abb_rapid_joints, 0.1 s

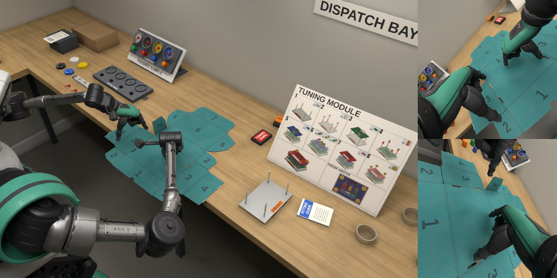R joints 57 33 -60 91 61 -60 -1, 543 -50 904, -1 0 -100, 66 75 -1, 70, tips 14 -11 123, 15 104 124, 6 44 74, -10 40 66, -22 39 60. L joints 59 41 -57 114 43 -83 47, 499 90 985, -2 1 -100, -97 22 2, 69, tips 15 12 123, 15 -101 125, 6 -43 74, -10 -41 66, -22 -39 60. Torso joints 297. Base. Camera -51 -802 1886, 54 50 -68, 68 -74 0
T_ROB_R: MoveAbsJ [57.3,33.5,-60.0,90.6,60.9,-60.2,-1.5], vmax, fine, tool0;
T_ROB_R: g_MoveTo 69.6;
T_ROB_R: Set_thumb [14.5,-11.0,123.2];
T_ROB_R: Set_index [15.3,103.7,124.4];
T_ROB_R: Set_middle [5.9,43.5,74.1];
T_ROB_R: Set_ring [-10.3,40.1,66.5];
T_ROB_R: Set_little [-21.6,39.1,59.9];
T_ROB_L: MoveAbsJ [59.4,41.2,-57.4,114.2,42.7,-82.9,47.2], vmax, fine, tool0;
T_ROB_L: g_MoveTo 69.5;
T_ROB_L: Set_thumb [15.2,12.2,122.7];
T_ROB_L: Set_index [15.5,-101.3,125.1];
T_ROB_L: Set_middle [6.0,-43.3,74.1];
T_ROB_L: Set_ring [-9.8,-40.5,66.2];
T_ROB_L: Set_little [-21.6,-39.5,59.6];
Set_torso [297.4];
Set_base [0.0,0.0,0.0];

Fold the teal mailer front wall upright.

T_ROB_R: MoveAbsJ [61.2,27.0,-60.3,78.0,75.7,-62.5,-28.7], vmax, fine, tool0;
T_ROB_R: g_MoveTo 70.3;
T_ROB_R: Set_thumb [15.0,-12.2,123.5];
T_ROB_R: Set_index [15.0,105.0,123.9];
T_ROB_R: Set_middle [5.9,43.5,74.0];
T_ROB_R: Set_ring [-10.4,40.2,67.1];
T_ROB_R: Set_little [-21.3,39.2,59.9];
T_ROB_L: MoveAbsJ [56.3,40.0,-62.0,123.9,35.7,-86.6,56.9], vmax, fine, tool0;
T_ROB_L: g_MoveTo 69.8;
T_ROB_L: Set_thumb [15.2,12.4,122.6];
T_ROB_L: Set_index [15.5,-105.4,123.3];
T_ROB_L: Set_middle [6.0,-43.3,74.2];
T_ROB_L: Set_little [-21.0,-39.2,58.9];
